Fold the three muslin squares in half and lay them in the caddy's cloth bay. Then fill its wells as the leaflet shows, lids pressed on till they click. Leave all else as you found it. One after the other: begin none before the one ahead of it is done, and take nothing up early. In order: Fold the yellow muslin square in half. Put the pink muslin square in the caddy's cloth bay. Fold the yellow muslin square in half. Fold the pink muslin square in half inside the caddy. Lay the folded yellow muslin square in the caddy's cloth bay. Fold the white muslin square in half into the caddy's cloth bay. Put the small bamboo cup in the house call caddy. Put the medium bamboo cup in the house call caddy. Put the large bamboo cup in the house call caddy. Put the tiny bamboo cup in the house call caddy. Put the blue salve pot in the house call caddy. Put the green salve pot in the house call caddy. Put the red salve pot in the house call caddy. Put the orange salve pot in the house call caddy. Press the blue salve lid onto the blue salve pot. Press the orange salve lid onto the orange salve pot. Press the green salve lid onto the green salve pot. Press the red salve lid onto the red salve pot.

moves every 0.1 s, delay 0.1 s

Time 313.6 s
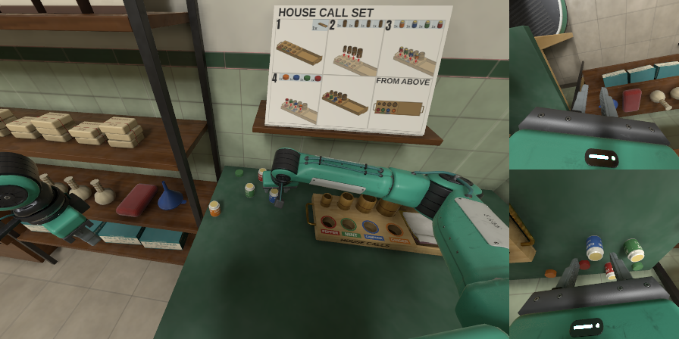C540 R522632377498590543400500496060e612585327 L404607314499599514411493546023e341552238 E492540

R500504501
R500510503
R500513504e497503501
R500512504
R500511504
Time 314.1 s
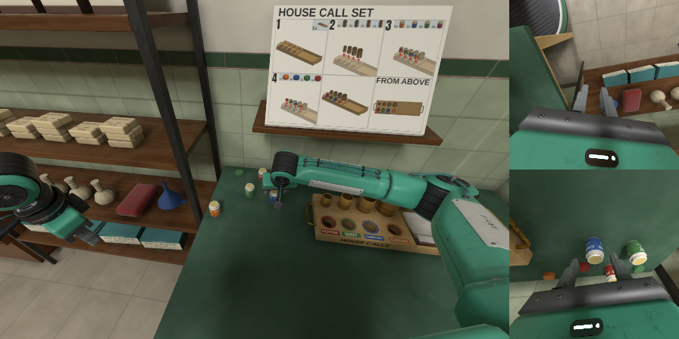C540 R521636379498590543400500496060e611586327 L404607314499599514411493546023e341552238 E492540

R500511504
R500507502
hold
hold
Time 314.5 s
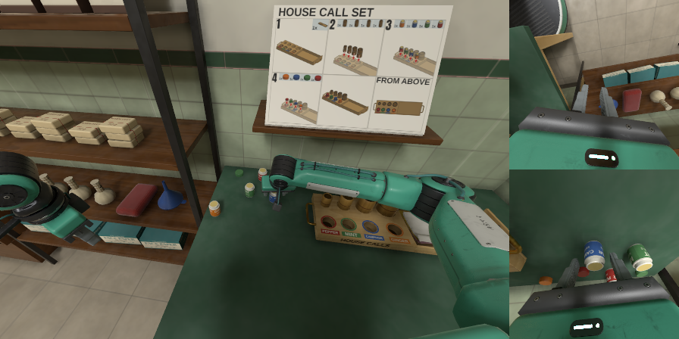C540 R521640380498591542400500496060e610588327 L404607314499599514411493546023e341552238 E492540

hold
R501499500500500500497
R501499500500500500497
R501499499500500500497
hold
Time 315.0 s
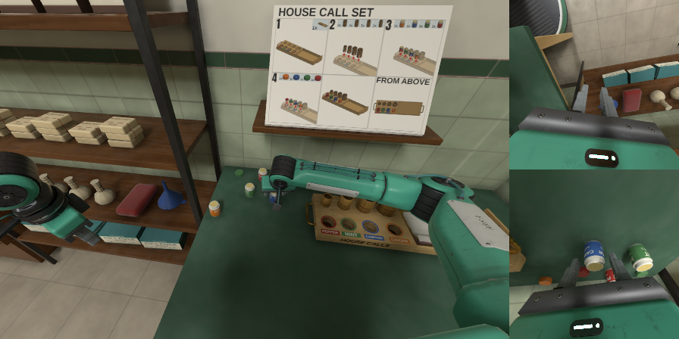C540 R521640381498591542400500496057e610588327 L404607314499599514411493546023e341552238 E492540

R501499499500500500497
hold
R501499499500500500497
hold
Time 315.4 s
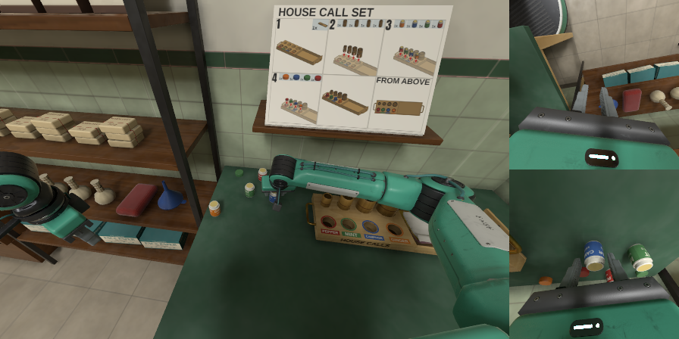C540 R521640380498591542400500496051e610588327 L404607314499599514411493546023e341552238 E492540

R501499499501500500497
hold
R501500499500500500497
hold
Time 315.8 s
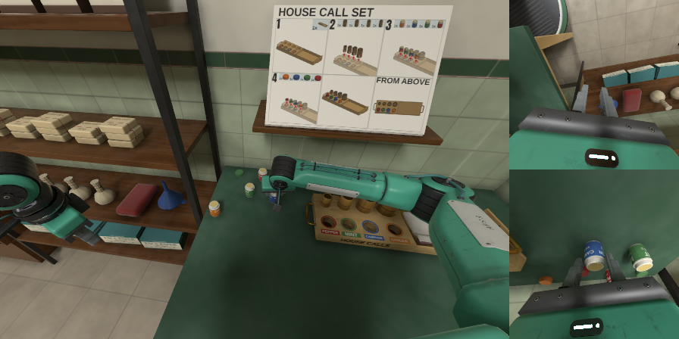C540 R521640380498590543400500496045e610588327 L404607314499599514411493546023e341552238 E492540

R500499500500500500497
hold
R501499499500500500497
hold
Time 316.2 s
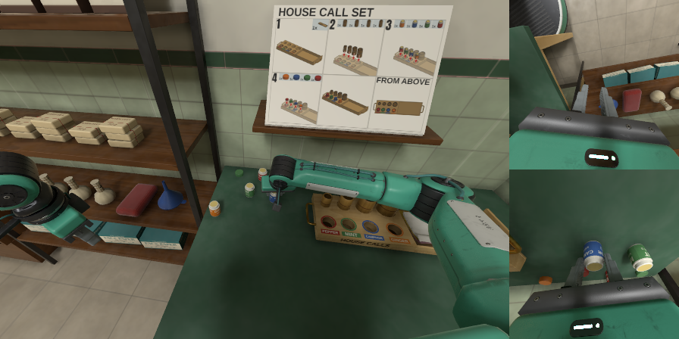C540 R521640381498590543400500496039e610588327 L404607314499599514411493546023e341552238 E492540

R501499499500500501497
hold
R501499499500500500497
R500499499500500500497
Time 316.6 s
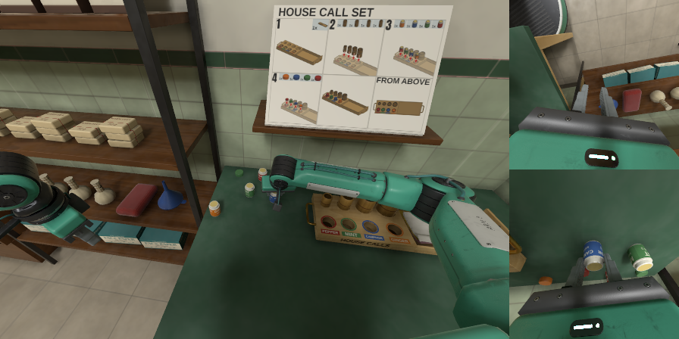C540 R521640381498590543400499496037e610588326 L404607314499599514411493546023e341552238 E492540

R500499499500500500497
R501499499500500500497
R501499499500500500497
R502495497500500500497
R503488493500500500497
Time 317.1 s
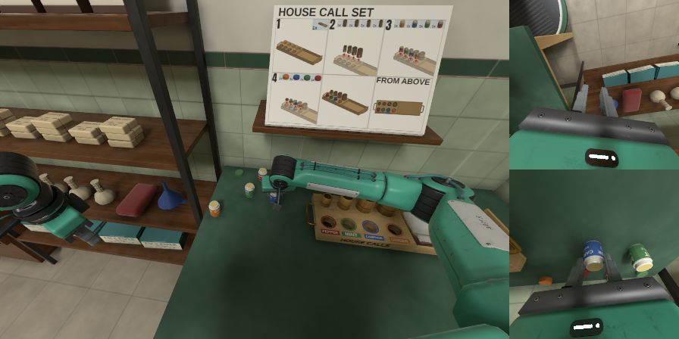C540 R521640380498591542400500496037e610588326 L404607314499599514411493546023e341552238 E492540

R509482484501500500497
R516479472500500500497
R521479465500500500497e525489487
R523478463500500500497e528487485
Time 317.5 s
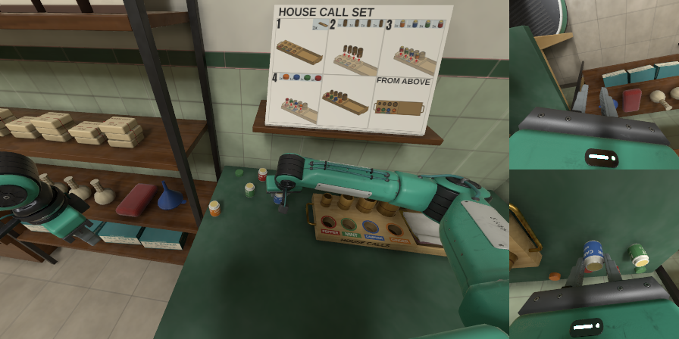C540 R526633372498590543400500496037e615586324 L404607313499599514411493546023e341552238 E492540

R528483465500500500497
R536490469500500500497
R543494472499500500497
R545496472499500500497
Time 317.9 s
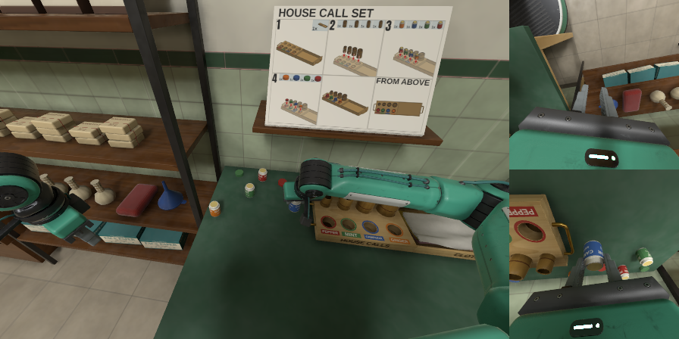C540 R538628359498590543400500496037e628582316 L404607314499599514411493546023e341552238 E492540

R547497476500500500497
R550499483500500500497
R552500489500500500497
R553501490500500500497
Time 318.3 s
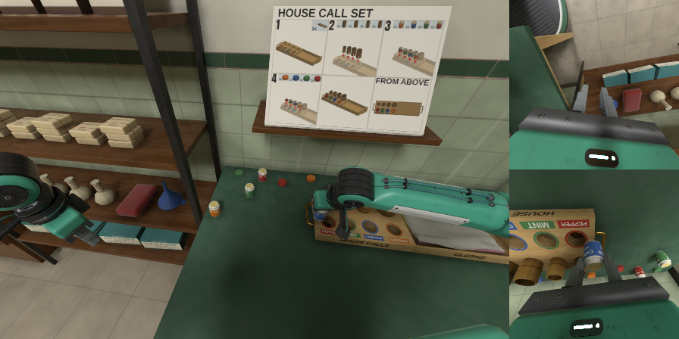C540 R558627351498590543400499495037e645577298 L404607314499599514411493546023e341552238 E492540

R553501490500500500497
R552500491500500500497
R552500491500500499497
R552500490500500499497
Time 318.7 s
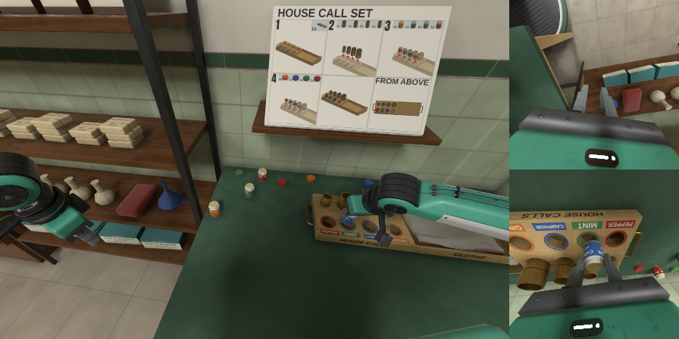C540 R580628347497590543400499495037e658568275 L404607314499599514411493546023e341552238 E492540

R544503491500501500497
R529507494500501500497
R514507497
R505503499
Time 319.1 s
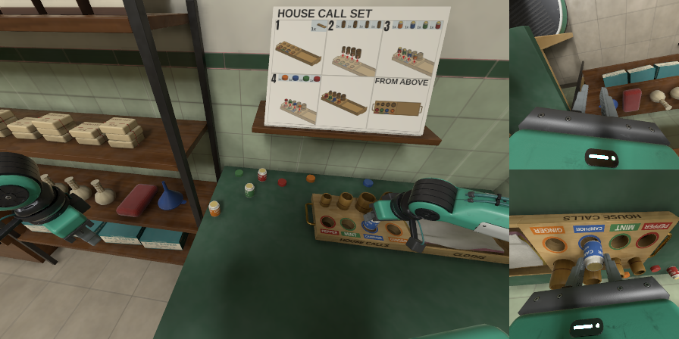C540 R596630345498590543400500496037e662560258 L404607314499599514411493546023e341552239 E492540

hold
hold
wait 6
R499499499
hold
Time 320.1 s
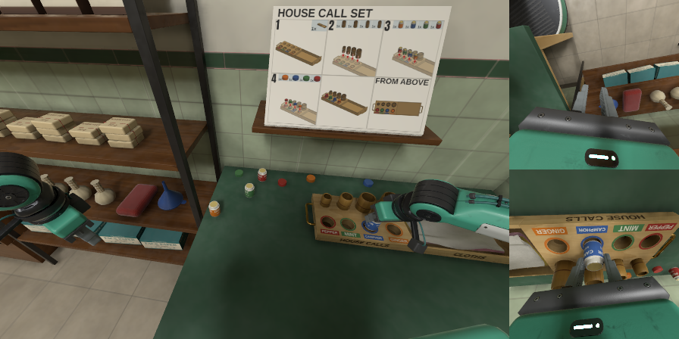C540 R597630344498590543400500496037e662559257 L404607314499599514411493546023e341552238 E492540

R499499499
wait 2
R500500499
R501501499
R501502499
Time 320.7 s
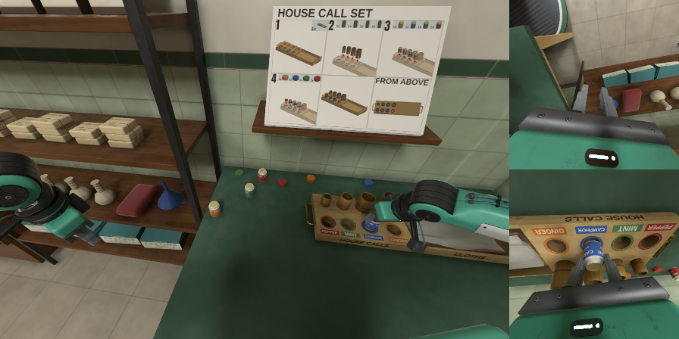C540 R596631344498590543400500496037e662560257 L404607314499599514411493546023e341552238 E492540

R501503499
R500504499
R499504499
R499504499
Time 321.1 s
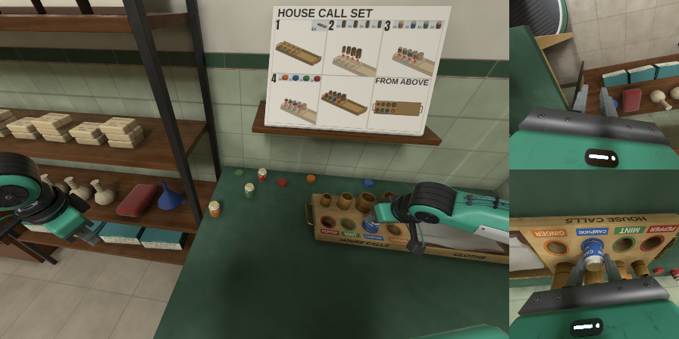C540 R597632344498590543400500496037e662560258 L404607314499599514411493546023e341552238 E492540

R500505499
R500506499
R500506499
R500505499
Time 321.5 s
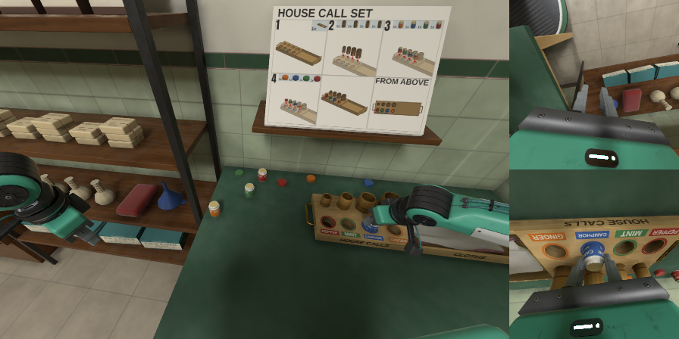C540 R597635344498590543400500496037e662560258 L404607314499599514411493546023e341552238 E492540

R500505499
R500505499
R500505499
hold
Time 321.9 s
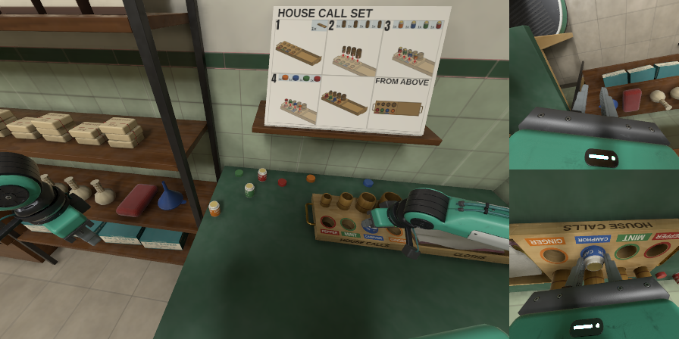C540 R597638344498590543400500496037e662561259 L404607314499599514411493546023e341552238 E492540

hold
R500499499
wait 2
R500499499500499500510
hold
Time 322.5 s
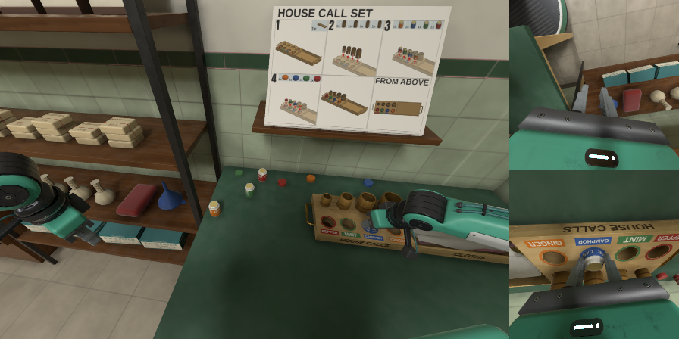C540 R597639344498590543400500496037e662561259 L404607314499599514411493546023e341552238 E492540

R500499499500500500500
hold
R500496498
R500489494
R500480491
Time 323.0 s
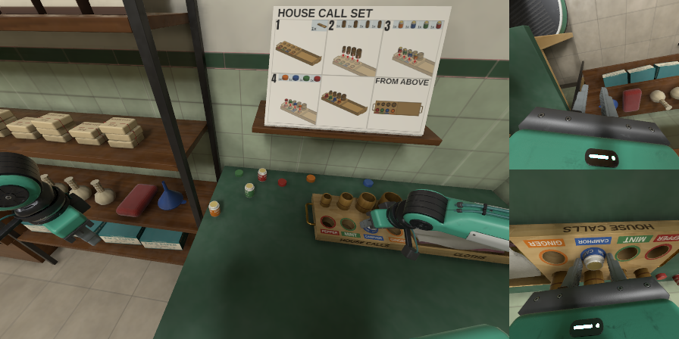C540 R597638344498591542400500495047e662561259 L404607314499599514411493546023e341552238 E492540

R500473489
R500476490
R500488494
R500497498
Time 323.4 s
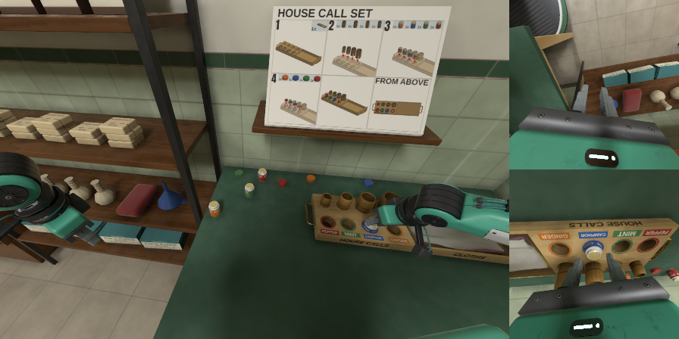C540 R597629341498590543400500495047e663557254 L404607314499599514411493546023e341552238 E492540

hold
hold
R481498504
R461497509
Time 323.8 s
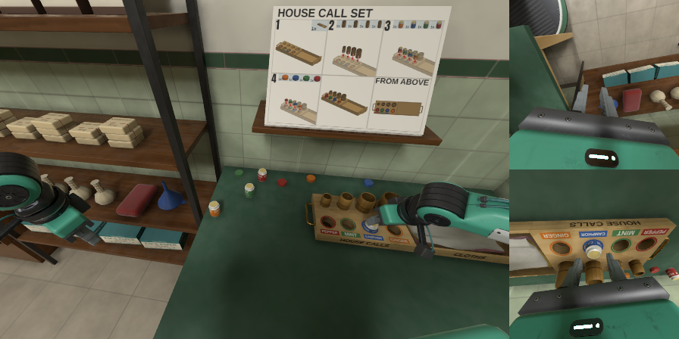C540 R597628340498591542400500495047e663557253 L404607314499599514411493546023e341552238 E492540

R451496512
R452496512e485524554
R452496511e481521555
R452496511e478518555
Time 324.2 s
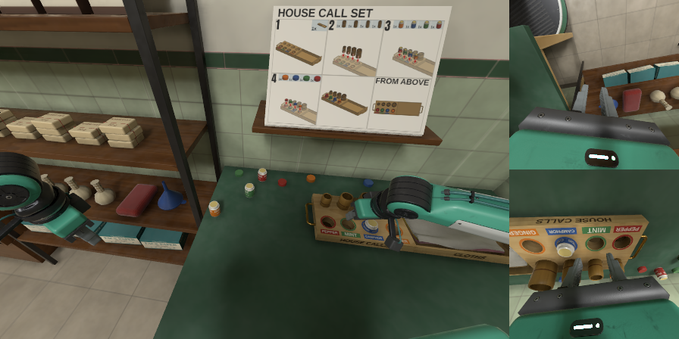C540 R579627345498591542400500495047e659567272 L404607314499599514411493546023e341552238 E492540

R453497510
R453496512500500500503
R454498517
R455501522
